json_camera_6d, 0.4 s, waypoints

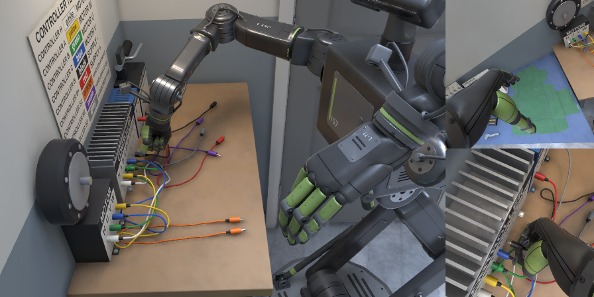R -224 25 1140, -32 94 8, -5 -10 99, 2, tips 18 35 107, 19 57 109, 7 46 62, -10 43 55, -22 42 50. L 137 83 535, 2 78 63, 96 -18 19, 96, tips 15 12 123, 21 -106 124, 4 -106 125, -13 -107 122, -28 -104 102. Base. Camera 1634, -2 -78 -63
{"right": {"position": [-0.224, 0.025, 1.140], "rotation": [-0.945, -0.318, -0.074, -0.045, -0.099, 0.994], "gripper": 0.002, "thumb": [0.018, 0.035, 0.107], "index": [0.019, 0.057, 0.109], "middle": [0.007, 0.046, 0.062], "ring": [-0.010, 0.043, 0.055], "little": [-0.022, 0.042, 0.050]}, "left": {"position": [0.137, 0.083, 0.535], "rotation": [-0.261, -0.601, 0.755, 0.965, -0.182, 0.189], "gripper": 0.096, "thumb": [0.015, 0.012, 0.123], "index": [0.021, -0.106, 0.124], "middle": [0.004, -0.106, 0.125], "ring": [-0.013, -0.107, 0.122], "little": [-0.028, -0.104, 0.102]}, "base": [0.000, 0.000, 0.000]}

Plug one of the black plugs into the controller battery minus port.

{"right": {"position": [-0.234, 0.024, 1.139], "rotation": [-0.945, -0.320, -0.074, -0.044, -0.101, 0.994], "gripper": 0.000, "thumb": [0.019, 0.045, 0.102], "index": [0.021, 0.047, 0.102], "middle": [0.007, 0.046, 0.062], "ring": [-0.010, 0.044, 0.055], "little": [-0.021, 0.041, 0.051]}, "left": {"position": [0.138, 0.083, 0.535], "rotation": [-0.261, -0.601, 0.756, 0.965, -0.182, 0.189], "gripper": 0.096, "thumb": [0.015, 0.012, 0.123], "index": [0.021, -0.106, 0.124], "middle": [0.004, -0.106, 0.125], "ring": [-0.013, -0.107, 0.122], "little": [-0.028, -0.104, 0.102]}, "base": [0.000, 0.001, 0.000]}
